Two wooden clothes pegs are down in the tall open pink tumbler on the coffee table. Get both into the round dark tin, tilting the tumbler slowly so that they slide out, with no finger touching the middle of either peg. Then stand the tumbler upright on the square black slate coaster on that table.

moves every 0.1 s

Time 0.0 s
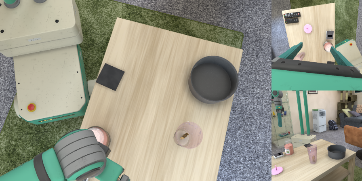C576 R473691243504599485413511549128e381626216

R500501500500500500486
R501502501499499500500
R503504502498497500500
R508510505496492499500
R515516508493486498500
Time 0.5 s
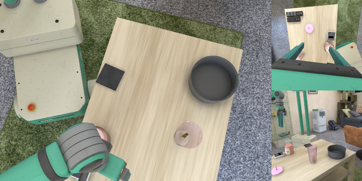C576 R476694244506598481410513540114e383626216

R520520513490481497500
R522523516489478497500
R524524518488477496500
R524523518488477496500
R524523519488477497500
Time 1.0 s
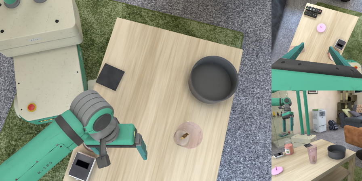C576 R488706253523591466403523497114e395627217

R524523519488477497500
R524523520488477496500
R523522520488477496500
R523522520488477497500
R524522520488477497500
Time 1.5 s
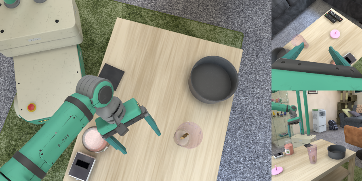C576 R501717264544581461416522451114e411629221

R525523520489476496500
R525523519489476496500
R525523517488477497500
R526523516488477497500e528497510
R526523514489478497500e525496509
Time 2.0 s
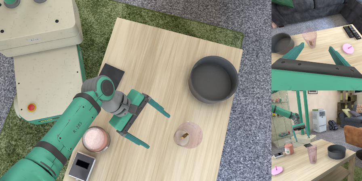C576 R515730273564569468447510416114e425630226

R525522510490479497500e516501508
R522520506492482497500e502509505
R517517502494487498500e491514503
R510512500496492499500e488513501
R505507499498495499500e489509500
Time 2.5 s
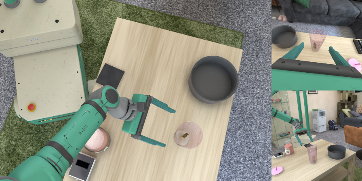C576 R524738275574563476469501405114e427635230

R502504499e492504499
R501502499e496501499
R500501500500500500500
hold
R500501500
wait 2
R500502500
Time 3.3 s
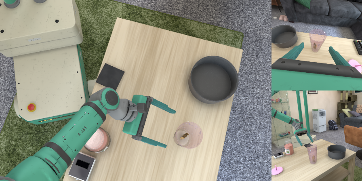C576 R525738275574563477471500404114e424637230

hold
hold
R501502500
R505505499
R510509497
R518516494
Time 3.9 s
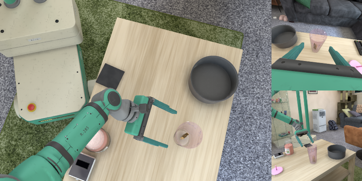C576 R527740275574563477471500404114e426638231

R524522493
R527524492
R527524492
R527523491
R525523492
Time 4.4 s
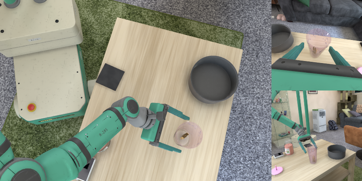C576 R541752270574563477471500404114e433645239

R522519493
R517516495
R510510497
R505505498
hold
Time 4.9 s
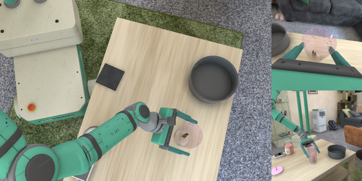C576 R549759268574563477471500404114e438649245

hold
R500501500500500500470
hold
hold
hold
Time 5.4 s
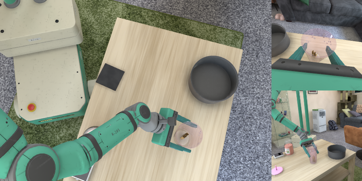C576 R549759268574563477471500404086e438648245

hold
R500497500500500500496
R500492500
R500481500
R500472501
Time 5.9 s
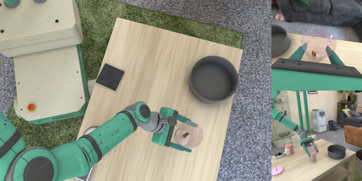C576 R549755268574563477471500404086e438646243

R500475499
R500484499
R500493500
hold
hold
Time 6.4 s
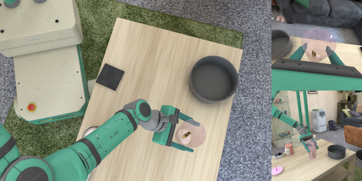C576 R549747268574563477471500404086e438640239

R502500502501500500500
R503497507503501500500
R507493516507503499500
R511489524510504499500e506497502
R515486532513505498500e508497504
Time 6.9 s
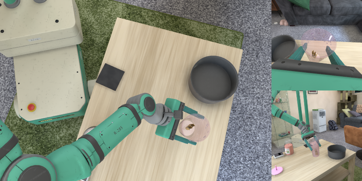C576 R553743276574565481466512407086e439640240

R516485537516506498500
R517486540517506498500
R518487540517506497500
R518491540518506497500
R518495539518506498500
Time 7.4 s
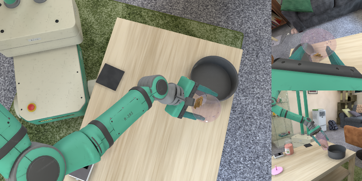C576 R562736297575566494457542420086e443645246

R517500540517506498500
R517505540517506497500
R518508540517506497500
R519509539517506497500
R518509540517506497500
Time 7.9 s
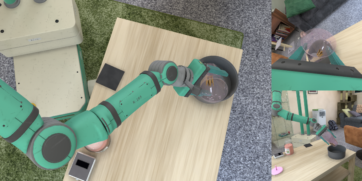C576 R571738317577563504451564440086e445657260

R517508540517506497500
R518507540517506498500
R518507539517506498500
R518507538517506497500
R517506537518507497500
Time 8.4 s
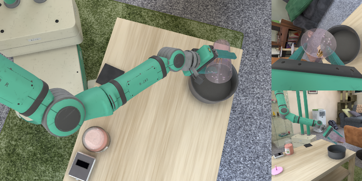C576 R582742340581556516449582473086e447668279

R516506533518507497500
R515506529518507497500
R513505524518506497500
R512504520517506497500
R511503514517506497500
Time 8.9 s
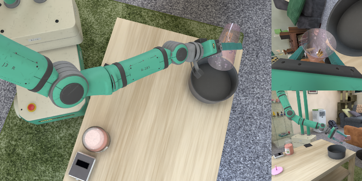C576 R590744354586546523451587508086e447674299

R509503509516506498500
R507503504515506498500
R506503502514506498500
R505503499513505498500
R503503497512505498500
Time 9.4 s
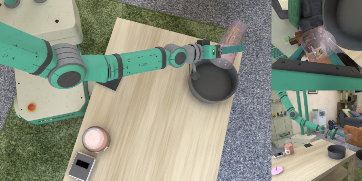C576 R593746355589537525456582536086e445678313

R503501495511504498500
R502502494510504499500
R503501494510504499500
R503502494509504499500
R503501494509504499500
